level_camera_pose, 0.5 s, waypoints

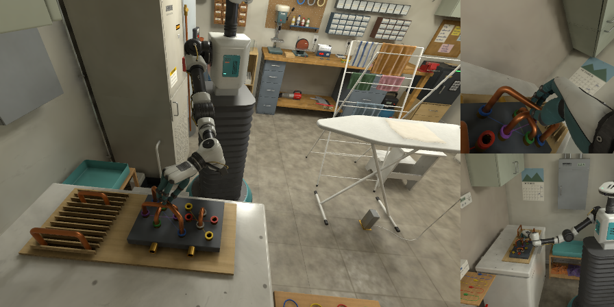R -163 558 458, -42 82 -38, -59 -57 -58, 9, tips 15 35 124, 23 59 126, 6 59 125, -10 43 56, -22 42 51. Base. Camera 695, 5 61 79, 100 -8 0
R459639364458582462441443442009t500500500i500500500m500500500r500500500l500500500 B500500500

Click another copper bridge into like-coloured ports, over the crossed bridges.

R459640364458582462441443442019t500496500i500504500m500504500
